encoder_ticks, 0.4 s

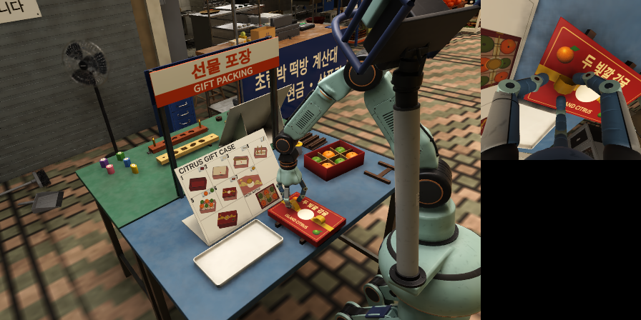R joints -22 19 116 -4 40 -156, 360 161 69, -7 0 -100, -100 -1 7, 44, tips 0 -30 147, 26 15 147, -26 15 147. Torso joints 221. Base. Camera -350 893 877, 69 -50 -52, -63 -77 -9
1796,2262,3368,2005,2499,278,44,0,-30,147,26,15,147,-26,15,147,221,0,0,2048

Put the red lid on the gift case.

1796,2275,3371,2004,2481,281,45,0,-31,147,26,15,147,-26,15,147,221,0,0,2048
